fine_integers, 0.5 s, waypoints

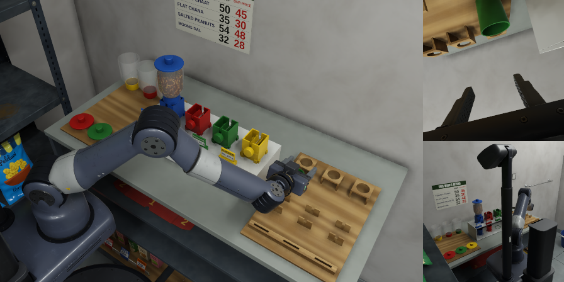R 568 -496 168, 96 -2 -30, 2 100 0, 66. Base. Camera -262 -751 1053, 59 42 -69, 58 -81 1
56781,-49632,16766,154,18709,-120,6648,0,0,0

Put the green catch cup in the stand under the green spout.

61403,-46811,9966,-37,18716,6,6648,6,-39,0
